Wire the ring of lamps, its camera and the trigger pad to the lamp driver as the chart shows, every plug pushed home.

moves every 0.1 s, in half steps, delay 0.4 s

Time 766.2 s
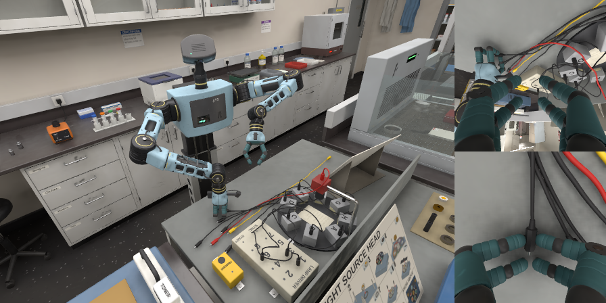C531 R484691435501600499492500400011t518487609i519514609m481510609r481490609e414605439 L524641460489578438599500484024t519520631i519480631m481480631r481520631e581579548

Rt500508494i500487491m500490491r500510491
Rt500506495i500489492r500509492
Rt500507496i500489493r500509493
Rt500506497
hold
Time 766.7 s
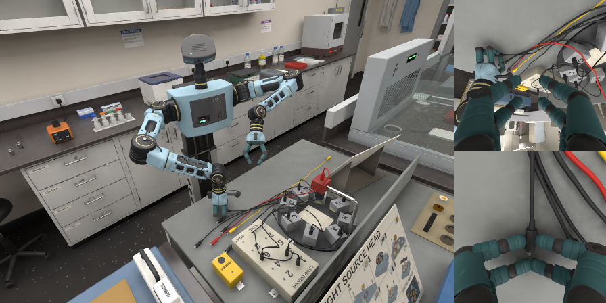C531 R484692435500600500492500400008t518488607i519513608m481506607r481494607e414605439 L524641460489578438599500484024t519520631i519480631m481480631r481520631e581579548

hold
R499490503
R499480503
R501470502501500497500
R501468504499500492500
R504466505499500484500
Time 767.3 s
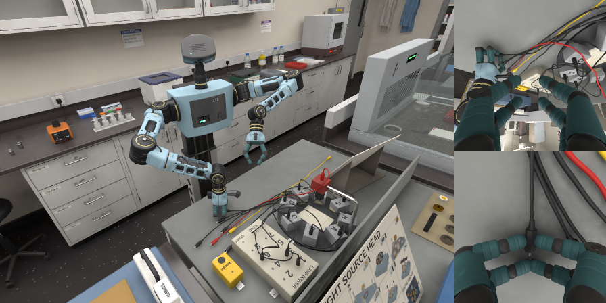C531 R484692435501600500492500400007t518489607i519512607m481505607r481495607e414605439 L524641460489578438599500484024t519520631i519480631m481480631r481520631e581579548

R508464504496500476500
R512462504495502468500
R516462505496502463500
R519464506495502460500e447496512
R519466506494502458500e448496514
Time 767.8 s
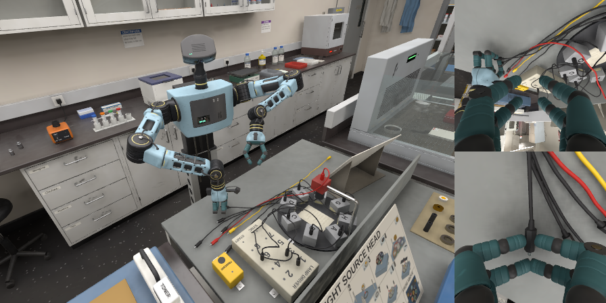C531 R484686436505600499492500400007t518489608i519512608m481505607r481495607e410603439 L524641460489578438599501484024t519520631i519480631m481480631r481520631e581579548

R522468507494502458500
R522470509496502457500
R524470509496502457500
R526472508493500456500
R526470508493500456500
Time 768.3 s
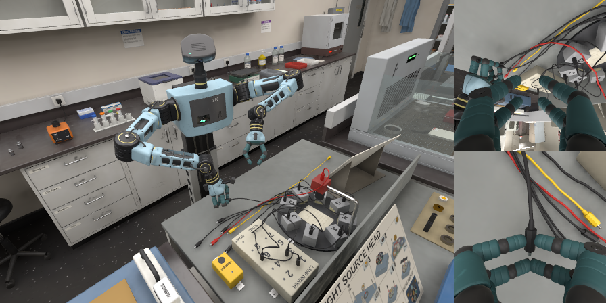C531 R489678436533594495490498400007t518489608i519512608m481505607r481495607e398601441 L523641460489578438599501484024t519520631i519480631m481480631r481520631e581578548

R526470508493502456500
R529472509494502458500
R531474511494502458500
R536480513493502456500
R541484514493502456500
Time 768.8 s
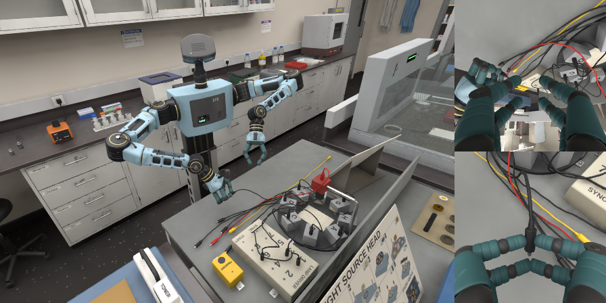C531 R495671438562578491489498401007t518489608i519512608m481505607r481495607e388604444 L523641460489578438599501484024t519520631i519480631m481480631r481520631e581578548

R546488516493500456500
R550490517493500456500
R552490516493502456500
R552490516495504455500
R551490514493504456500
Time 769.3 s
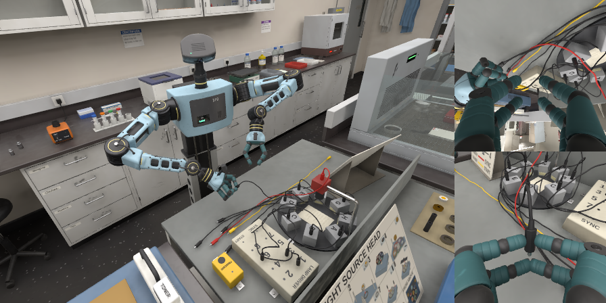C531 R504665440584553487486498401007t518489608i519512608m481505607r481495607e384613448 L523641460489578438599500484024t519520631i519480631m481480631r481520631e581578548

R549492515493504456500
R551494514495504460500
R549498513495504468500
R533500510497504480500
R516500505499504490500
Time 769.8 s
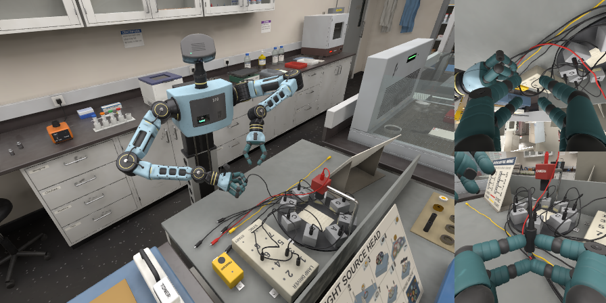C531 R517661444597518486486499401007t518489608i519512608m481505607r481495607e390641462 L523641460489578438599500484024t519520631i519480631m481480631r481520631e581578548

R503500503
hold
hold
hold
hold
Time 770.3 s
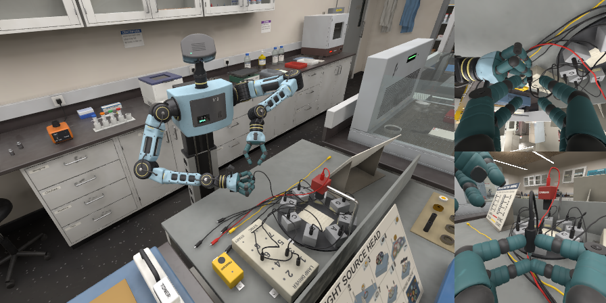C531 R525660446599500484484500401007t518489608i519512608m481505607r481495607e396652473 L524641460489578438599501484024t519520631i519480631m481480631r481520631e581578548

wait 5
L496508482503500503500
L494518464506500506500
L492526452509502508500
L492526452510502509500
L492522458507500508500
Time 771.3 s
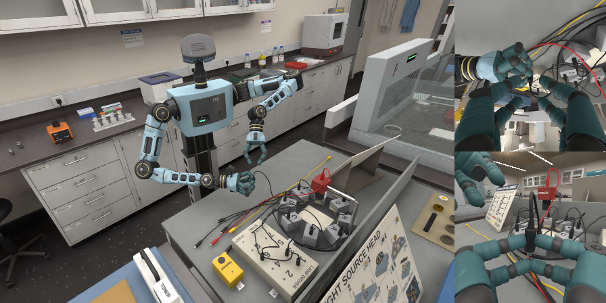C531 R525660446599500483483500401007t518489608i519512608m481505607r481495607e397653474 L524641460489578438599500484024t519520631i519480631m481480631r481520631e581578548

L492518463506500506500
L492516471
L494514475
L494512477
L494510481
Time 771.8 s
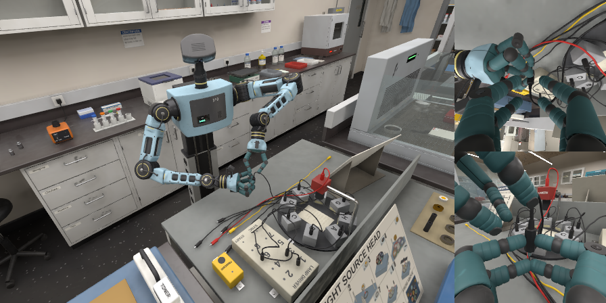C531 R525661446599500483483500401007t518489608i519512608m481505607r481495607e397653474 L522646450484581443598507483024t519520631i519480631m481480631r481520631e578580539

L496506487
hold
hold
hold
hold
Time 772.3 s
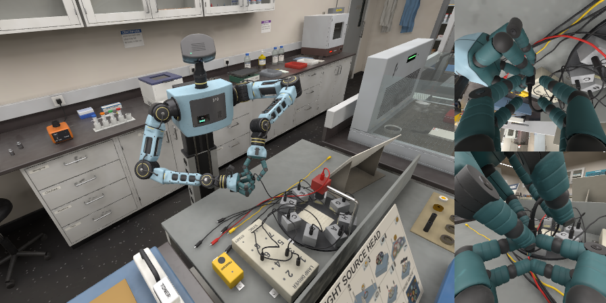C531 R525660446599500483483500401007t518489608i519512608m481505607r481495607e397653474 L521650444483582445598509483024t519520631i519480631m481480631r481520631e575582533

hold
L497498503
hold
hold
hold
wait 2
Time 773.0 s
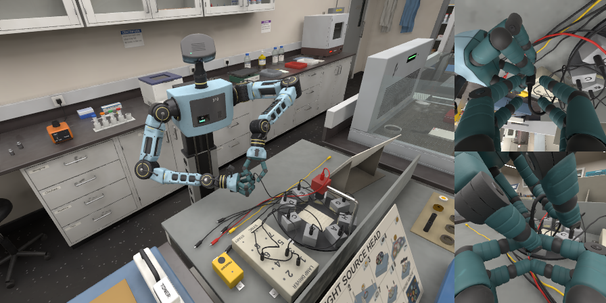C531 R525660446599500483483500401007t518488608i519512608m481505607r481495607e397653474 L521650443483581444598509483024t519520631i519480631m481480631r481520631e575583532

hold
Lt500495500i500505500m500505500r500495500
hold
Lt500495500i500505500m500505500r500495500
Lt500495500i500505500m500505500r500495500
Lt500495500i500505500m500505500r500495500
Lt500500499i500505500m500505500r500495500
Lt500501499i500501500m500505500r500495500
Lm500505500r500495500
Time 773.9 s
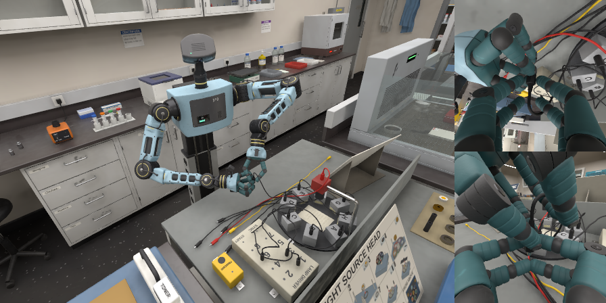C531 R525660446599500483483500401007t518488608i519512608m481505607r481495607e397653474 L521650443483581444598509483015t519515631i519484631m481485631r481516631e575583532

Lm500505500r500495500
Lm500505500r500495500
Lm500506500r500495500
Lm500507499r500494499
Lt500498499i500506498m500506497r500494497
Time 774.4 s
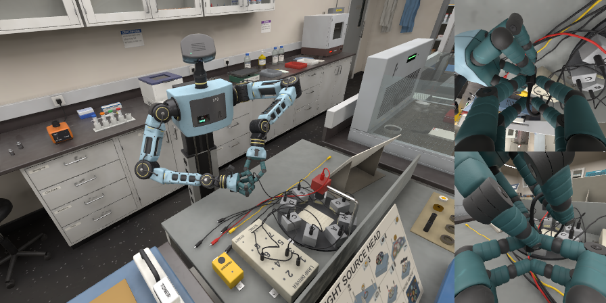C531 R525660446599500483483500401007t518488608i519512608m481505607r481495607e397653474 L521650443483581444598509483012t519515631i519487632m481492631r481509631e575583532

Lt500487494i500522489m500522487r500478487
Lt500477488i500535478m500534474r500465474
Lt500474485i500539472m500539467r500461468
Li500538472
L499498504t500475486m500538468
hold
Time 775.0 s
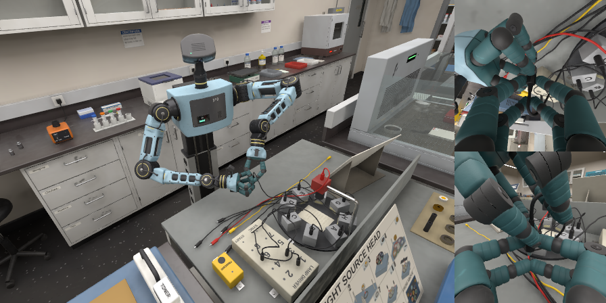C531 R525660446599500483483500401007t518488608i519512608m481505607r481495607e397653474 L521650443483581444598509483009t519514630i519489631m481495632r481506632e575583532

hold
Rt500504497i500493496m500494496r500506496
Rt500501499i500499499m500499499r500501499
Rt500498500i500502500m500502500r500498500
Rt500496500i500504500m500504500r500496500
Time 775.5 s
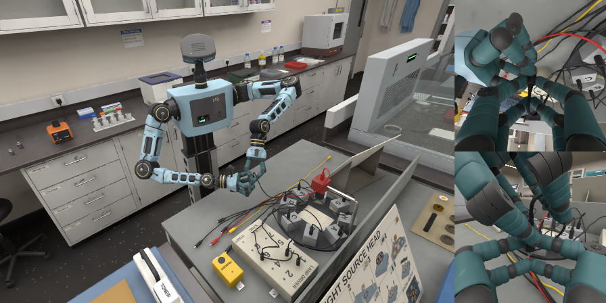C531 R525660446599500483483500401007t518488608i519512608m481505607r481495607e397653474 L521650443483581444598509483006t518512629i519490631m481496631r481505631e575583532

Rt500493500i500507500m500510500r500490500
Rt500493501m500511501r500490501
Ri500503501r500492501
Rt500500501m500505501r500495501
hold
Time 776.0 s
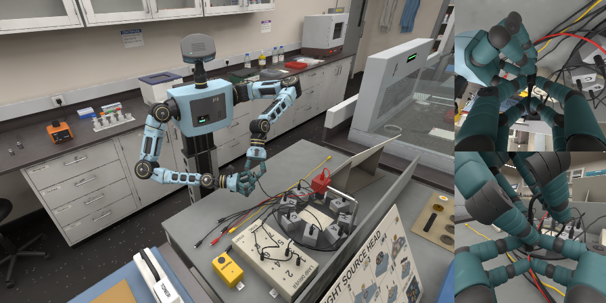C531 R525660446599500483483500401014t518485608i519515608m481508607r481491607e397653474 L521650443483581444598509483006t518512629i519490631m481496631r481505631e575583532

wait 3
R499500503
R499504503 L499494503
R496510501 L499490503
R492514503 L501486502e499488503
R483514506 L501484502
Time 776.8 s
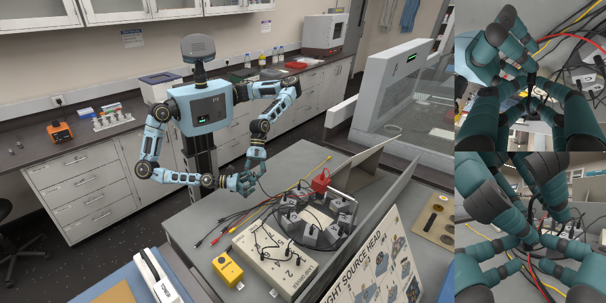C531 R525660446599500483483500401022t518481609i519519609m481519609r481481609e397653474 L521650443483581444598509483006t518512629i519490631m481496631r481505631e575583532

R469512508 L499480503
R453506510 L499480503
R435500514 L498478501
R435496514 L503472503
R455496511 L515456508
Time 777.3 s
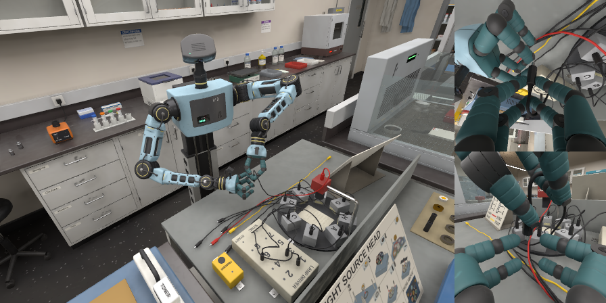C531 R523663446599500483483500401022t518481609i519519609m481519609r481481609e396654475 L521647443483581444598509483006t518512629i519490631m481496631r481505631e574581532

L527442512
L535434516
L537430517
L537430517498500501500e511480539
L535430518496500499500
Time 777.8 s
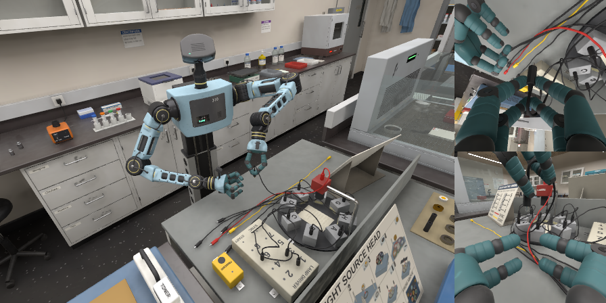C531 R511663448599500483483500401022t518481609i519519609m481519609r481481609e385651479 L522640444483581444598509484006t518512629i519490631m481496631r481505631e575579534

L534430518493500498500
L534430520490500497500
L537432521488500496500
L539432523484500497500
L538434525482500496500
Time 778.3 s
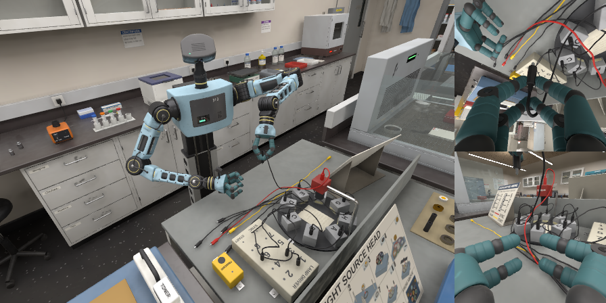C531 R511663448599500483483500401022t518481609i519519609m481519609r481481609e385651480 L532623448483580442598508483006t518512629i519490631m481496631r481505631e579574546

L537432523482498496500e510498554
L536434524484498495500e506496549
L535432522486500496500e504498543
L530434519489500498500e503500535
L527436516491500499500e500498525
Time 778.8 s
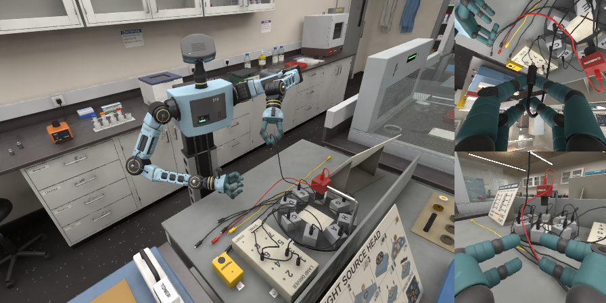C531 R511663448599500483483500401022t518481609i519519609m481519609r481481609e385651480 L540609452486574434598504483006t518512629i519490631m481496631r481505631e581574556

L522438514e497490516
L519438513497500499500e497490510
L516436509e496488501
L516438509e496488499
L516438509e494484500
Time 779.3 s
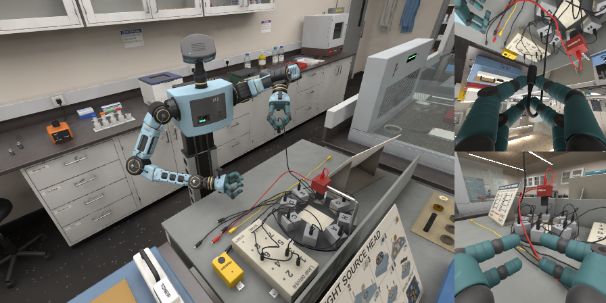C531 R511663448599500483483500401022t518481609i519519609m481519609r481481609e385651480 L547594456487567427599500483006t518512629i519490631m481496631r481505631e582574565

L513446508
L506466506
L501486504
hold
hold
